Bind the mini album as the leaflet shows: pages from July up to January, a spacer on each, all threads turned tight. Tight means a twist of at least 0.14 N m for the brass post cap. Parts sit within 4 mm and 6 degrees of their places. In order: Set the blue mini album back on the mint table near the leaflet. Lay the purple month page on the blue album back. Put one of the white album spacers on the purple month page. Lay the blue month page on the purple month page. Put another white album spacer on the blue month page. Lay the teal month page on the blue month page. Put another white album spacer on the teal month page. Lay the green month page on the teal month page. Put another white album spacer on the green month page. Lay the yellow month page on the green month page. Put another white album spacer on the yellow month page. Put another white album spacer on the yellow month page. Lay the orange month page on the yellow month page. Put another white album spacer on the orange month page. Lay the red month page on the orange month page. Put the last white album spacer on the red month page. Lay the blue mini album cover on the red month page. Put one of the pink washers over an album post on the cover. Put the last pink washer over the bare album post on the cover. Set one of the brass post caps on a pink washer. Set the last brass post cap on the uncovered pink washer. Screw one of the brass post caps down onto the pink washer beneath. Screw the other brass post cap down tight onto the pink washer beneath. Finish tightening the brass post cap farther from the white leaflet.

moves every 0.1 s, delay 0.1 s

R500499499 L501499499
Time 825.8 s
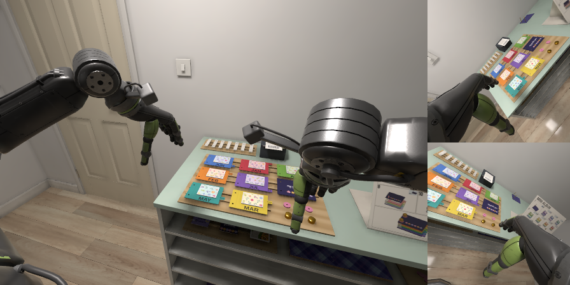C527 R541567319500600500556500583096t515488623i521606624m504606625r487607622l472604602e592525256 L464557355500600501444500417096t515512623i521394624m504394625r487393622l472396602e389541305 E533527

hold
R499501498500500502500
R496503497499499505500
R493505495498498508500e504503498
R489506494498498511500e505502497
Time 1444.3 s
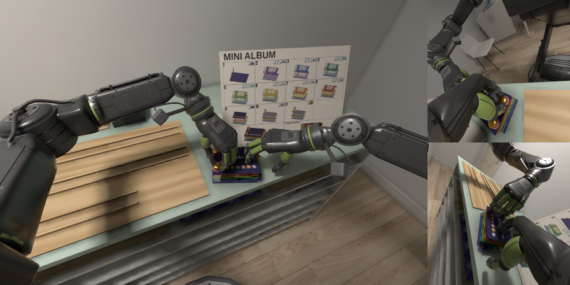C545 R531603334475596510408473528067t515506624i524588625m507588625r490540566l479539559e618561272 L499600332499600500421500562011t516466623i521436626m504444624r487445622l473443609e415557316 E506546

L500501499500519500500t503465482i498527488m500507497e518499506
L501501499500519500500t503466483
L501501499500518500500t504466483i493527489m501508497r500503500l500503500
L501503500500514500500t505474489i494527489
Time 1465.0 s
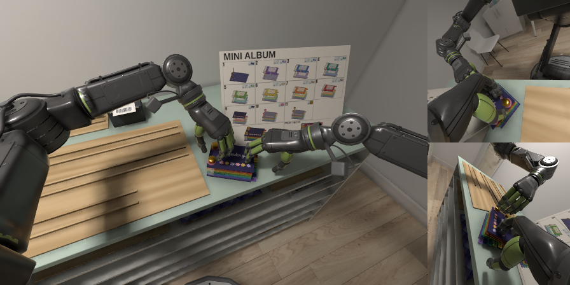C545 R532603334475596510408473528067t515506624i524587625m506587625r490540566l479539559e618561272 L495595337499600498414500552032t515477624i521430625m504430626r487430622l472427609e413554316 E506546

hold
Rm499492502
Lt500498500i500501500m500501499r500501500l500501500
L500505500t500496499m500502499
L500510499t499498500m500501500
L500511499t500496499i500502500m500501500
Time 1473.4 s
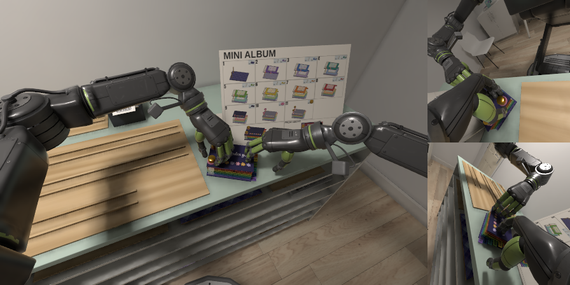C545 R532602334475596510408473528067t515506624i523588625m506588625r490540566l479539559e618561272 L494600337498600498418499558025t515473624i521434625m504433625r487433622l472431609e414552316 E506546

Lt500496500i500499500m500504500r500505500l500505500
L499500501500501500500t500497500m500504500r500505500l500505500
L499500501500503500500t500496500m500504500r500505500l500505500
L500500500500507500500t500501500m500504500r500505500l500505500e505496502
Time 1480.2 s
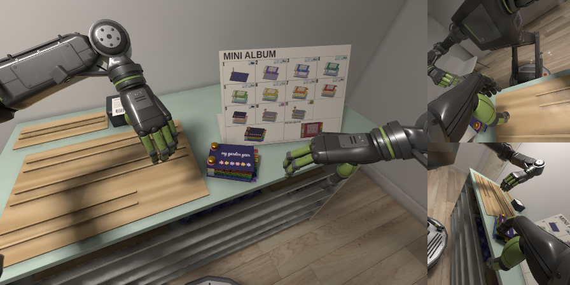C545 R548585310480598506407479528067t515506624i523588625m506587625r490540566l479539559e629552246 L460578324498600499439500579052t515486624i521420625m504419625r487420622l473418609e391544302 E506546

R499499499
hold
hold
hold
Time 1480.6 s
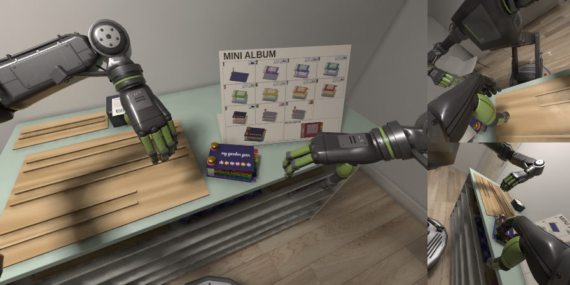C545 R548585310480598506407479528067t515506624i523588625m506587625r490540566l479539559e629552246 L460578324498600499439500579052t515486624i521420625m504419625r487420622l473418609e391544302 E506546

hold
hold
hold
hold
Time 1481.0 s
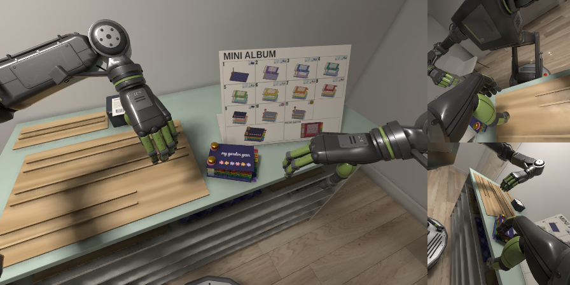C545 R548585310480598507407479528067t515506624i523588625m506587625r490540566l479539559e629552246 L460578324498600499439500579052t515486624i521420625m504419625r487420622l473418609e391544302 E506546

done
